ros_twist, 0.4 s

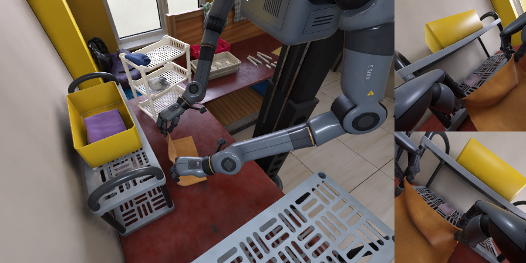R 466 -46 103, 39 15 -91, 88 21 42, 0, tips 17 38 124, 24 52 125, 6 50 125, -13 47 121. L 466 167 111, 36 -25 -90, -87 26 -42, 0, tips 15 -40 124, 24 -52 125, 6 -47 124, -13 -47 121. Base. Camera 500 534 743, -19 -63 -75, -94 33 -3

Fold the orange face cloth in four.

right_twist: {linear: {x: -0.015, y: -0.008, z: -0.004}, angular: {x: 0.01, y: -0.05, z: 0.00}}
right_gripper: {position: 0.000}
right_thumb: {thumb_x: 0.000, thumb_y: 0.000, thumb_z: 0.000}
right_index: {index_x: 0.000, index_y: 0.000, index_z: 0.000}
right_middle: {middle_x: 0.000, middle_y: 0.000, middle_z: 0.000}
right_ring: {ring_x: 0.000, ring_y: 0.000, ring_z: 0.000}
left_twist: {linear: {x: -0.012, y: 0.012, z: -0.008}, angular: {x: -0.01, y: -0.04, z: 0.00}}
left_gripper: {position: 0.000}
left_thumb: {thumb_x: 0.000, thumb_y: 0.000, thumb_z: 0.000}
left_index: {index_x: 0.000, index_y: 0.000, index_z: 0.000}
left_middle: {middle_x: 0.000, middle_y: 0.000, middle_z: 0.000}
left_ring: {ring_x: 0.000, ring_y: 0.000, ring_z: 0.000}
cmd_vel: {linear: {x: 0.000, y: 0.000}, angular: {z: 0.000}}
